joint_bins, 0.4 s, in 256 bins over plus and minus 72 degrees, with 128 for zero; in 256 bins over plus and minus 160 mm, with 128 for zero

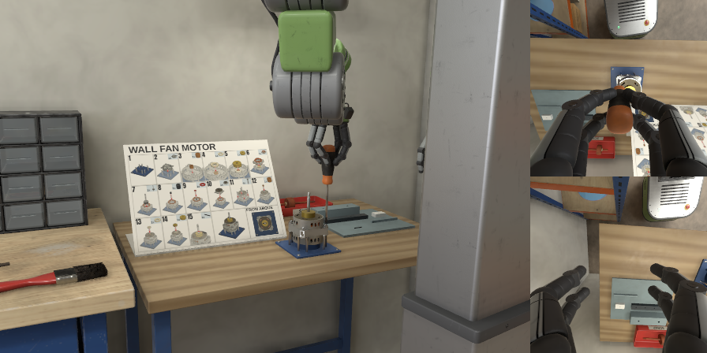R joints 46 -11 76 48 60 -148 -73, 380 -508 206, 0 1 -100, 5 100 1, 90, tips 18 -53 146, 18 53 147, -18 53 147, -18 -53 147. L joints -44 22 48 44 117 152 62, 461 -170 242, -1 0 -100, 15 99 0, 7, tips 19 12 145, 18 -11 146, -18 -10 145, -18 12 146. Torso joints 845. Base. Camera -458 600 423, 83 -52 -19, -53 -85 1

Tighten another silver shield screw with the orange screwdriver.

128 128 127 129 127 129 127 184 128 128 128 128 128 128 128 128 128 128 128 128 128 128 125 130 129 126 202 0 128 128 128 128 128 128 128 128 128 128 128 128 130 128 128 128
